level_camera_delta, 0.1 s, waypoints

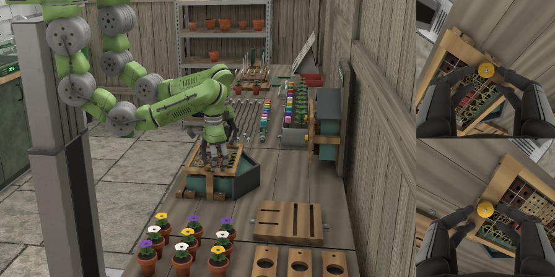R 3 645 1462, 0 100 0, -38 0 92, 40, tips 18 -28 147, 18 28 146, -18 28 146, -18 -28 146. L 36 642 1674, 1 100 0, 90 -1 43, 40, tips 18 28 147, 18 -28 147, -18 -28 147, -18 28 147. Base. Camera 771, -1 35 94, 100 3 0

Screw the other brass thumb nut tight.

R500500500500500500501t500500500i500501500m500500500r500499500 L501502501500500500501t500501500i500500500m500500500r500500500 B500500500
